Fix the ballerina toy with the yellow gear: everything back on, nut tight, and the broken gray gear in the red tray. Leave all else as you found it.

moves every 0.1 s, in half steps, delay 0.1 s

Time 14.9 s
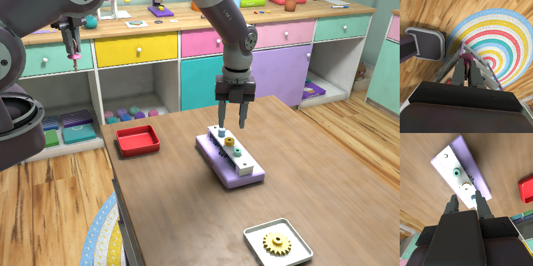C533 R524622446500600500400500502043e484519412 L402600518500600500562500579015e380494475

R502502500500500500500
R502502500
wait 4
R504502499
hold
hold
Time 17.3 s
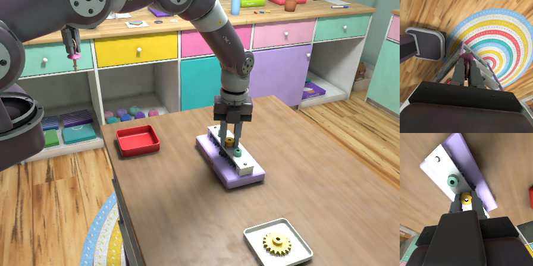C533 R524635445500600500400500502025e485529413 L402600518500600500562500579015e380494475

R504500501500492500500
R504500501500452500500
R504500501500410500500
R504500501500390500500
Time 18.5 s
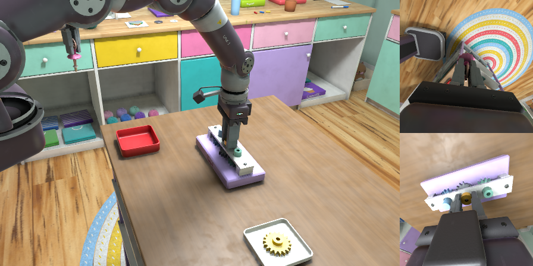C533 R524635445500600500537500407025e485529413 L402600518500600500562500579015e380494475

R504500501502388502500
R502500502502386502500
R502500502502386502500
R502500502502386502500
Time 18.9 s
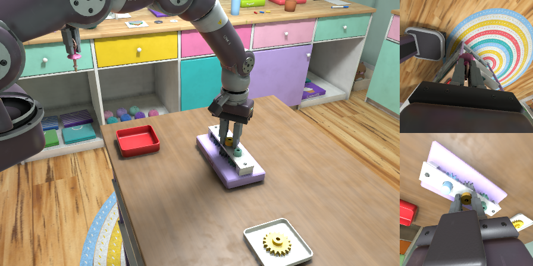C533 R524635445500600500597500478025e485530413 L402600518500600500562500579015e380494475

R502500502502386502500
R502500502502386502500
R502500502500386502500
R502500502500386502500
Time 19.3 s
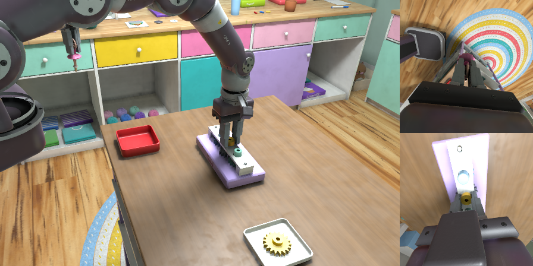C533 R524635445500600499586500551025e485530413 L402600518500600500562500579015e380494475

R500500500502388502500
R500500500502388502500
R502500500500386502500
R502500500500386502500
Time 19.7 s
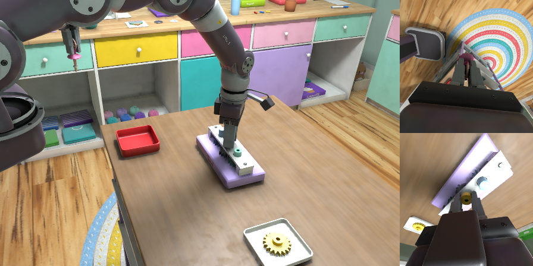C533 R524635445501600500517500598025e485529413 L402600518500600500562500579015e380494475

R502500500500396502500
R502500500500434502500
hold
hold
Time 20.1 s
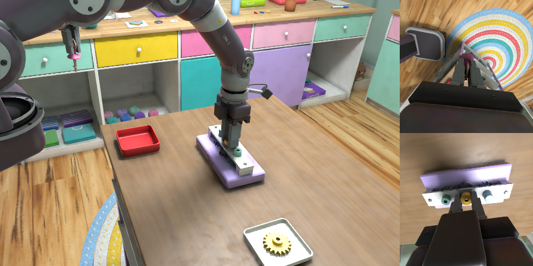C533 R524635445501600500458501591025e485529413 L402600518500600500562500579015e380494475

hold
R502500500500500502510
hold
hold
R500502500500500500500
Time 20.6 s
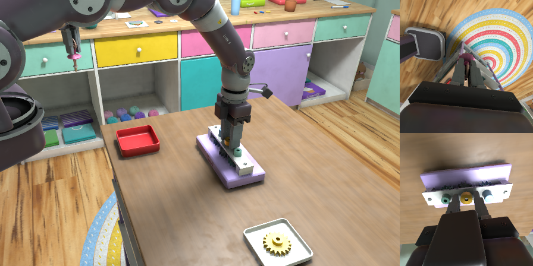C533 R524635445500600500457500591035e485529413 L402600518500600500562500579015e380494475

R500502500500526500500
R502502500500574500500
R502502500498606500500
R502502500498618500500
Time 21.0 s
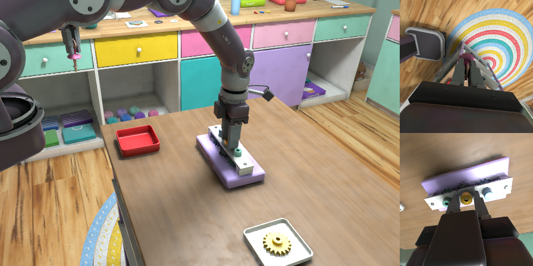C533 R524635445500600500482500598035e485529413 L402600518500600500562500579015e380494475

R502502500500618500500
R502502500500618500500
R502502500498618500500
R502500500498618500500
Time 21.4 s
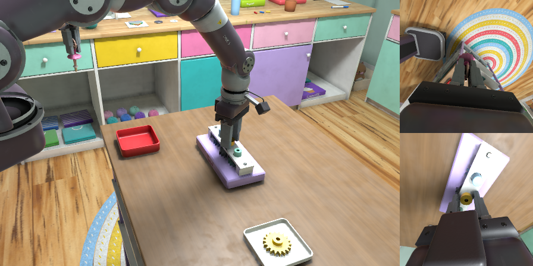C533 R524635445500600500565500576035e485530413 L402600518500600500562500579015e380494475

R502500500498616500500
R502502500500618500500
R502502500500616500500
R502502500498616500500
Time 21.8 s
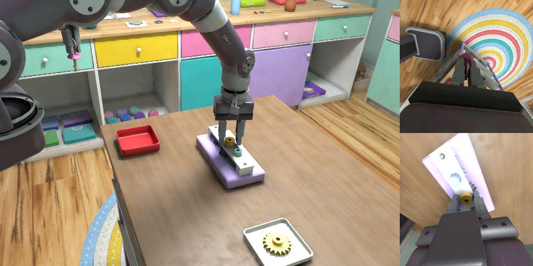C533 R524635445500600500600500496035e485530413 L402600518500600500562500579015e380494475

R502502500498618500500
R502502500500616500500
R502500500500618500500
R502500500500618500500
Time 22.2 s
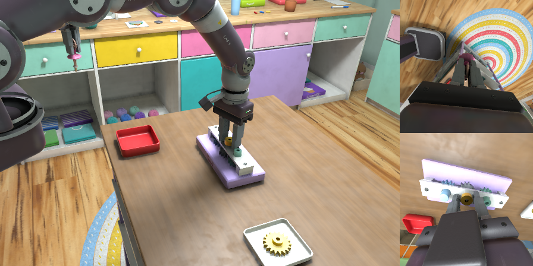C533 R524635445500600500560500420035e485530413 L402600518500600500562500579015e380494475

R502502500498618500500e501492506 Le498502502
R502502500498616500500
R502502500500616500500
R502502500500618498500
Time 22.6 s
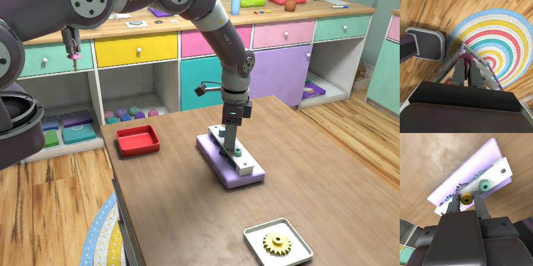C533 R524635445500600500476500403035e486529413 L402600518500600500562500579015e380494475

R502500500500618498500
R502500500500618500500
R502502500500618500500
R502502500500618500500
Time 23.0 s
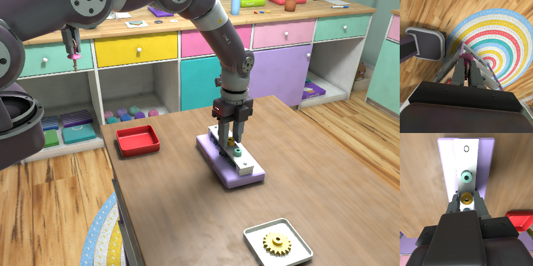C533 R524635445500600500409500458035e486529413 L402600518500600500562500579015e380494475

R502502502500598500500
R502502500498564500500
R502500500500534500465
R502500500500514500500
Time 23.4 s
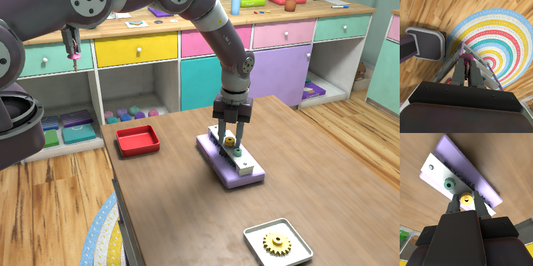C533 R524635445500600500404500528035e486529413 L402600518500600500562500579015e380494475

hold
R502502500
R502502500500474500500
R502502500500428500500
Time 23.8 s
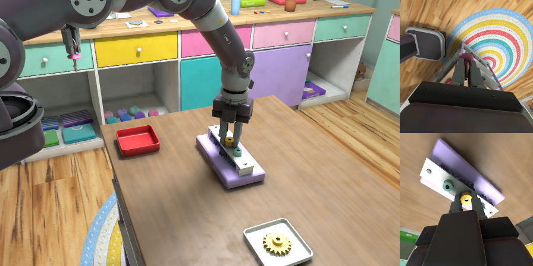C533 R524635445500600500405500532025e486529413 L402600518500600500562500579015e380494475

R502502500500398500500
R502502500500390500500
R502502500502390502500
R502502500502388502500
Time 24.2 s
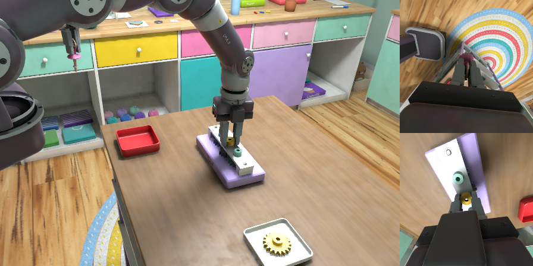C533 R524635445500600500405500469025e485529413 L402600518500600500562500579015e380494475

R502502500500390502500
R502502500500390502500
R502502500502388502500
R502502500502390502500
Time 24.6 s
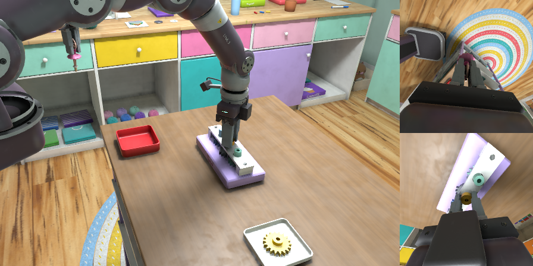C533 R524635445500600500461500408025e485529413 L402600518500600500562500579015e380494475

R502502500500390502500
R502502500500388502500
R502502502500390502500
R502502502500390502500
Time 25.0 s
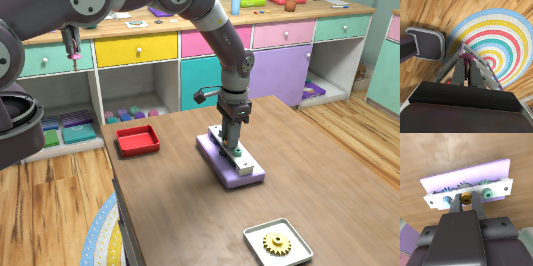C533 R524635445500600500543500410025e485529413 L402600518500600500562500579015e380494475

R502502502502388502500
R502502502502388502500
R502502502500390502500
R502502502500390502500
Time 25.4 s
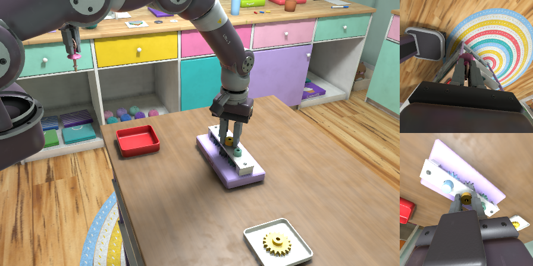C533 R524635445500600500596499472025e485529413 L402600518500600500562500579015e380494475

R502502502500388502500
R502502502500388502500
R502502500500390502500
R502502500500390502500
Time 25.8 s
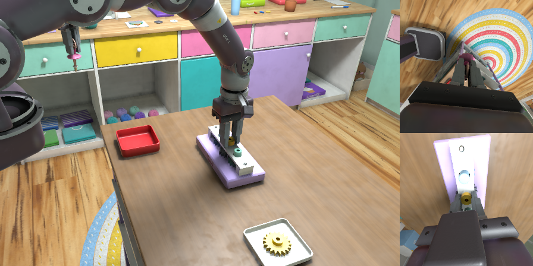C533 R524635445501600500585499553025e485529413 L402600518500600500562500579015e380494475

R502502500500388502500
R502502500500390502500
R502502500500388502500
R502502500500390502500
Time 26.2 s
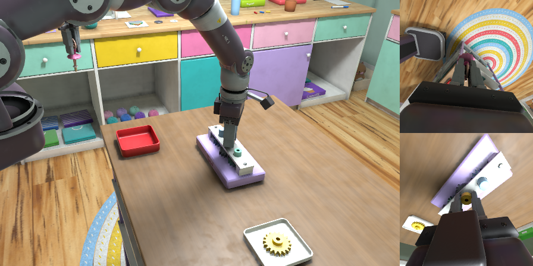C533 R524635445501600500516500599025e485529413 L402600518500600500562500579015e380494475

R502502500500414502500
R502502500498458502500
hold
hold
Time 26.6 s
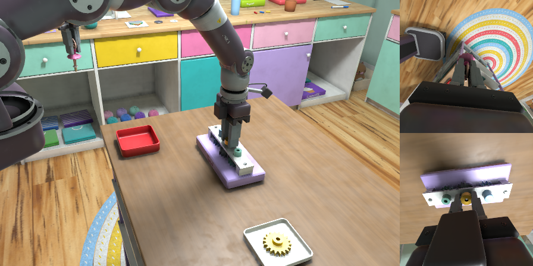C533 R524635445501600500458500591025e485529413 L402600518500600500562500579015e380494475

R502502500500500502510
hold
hold
hold
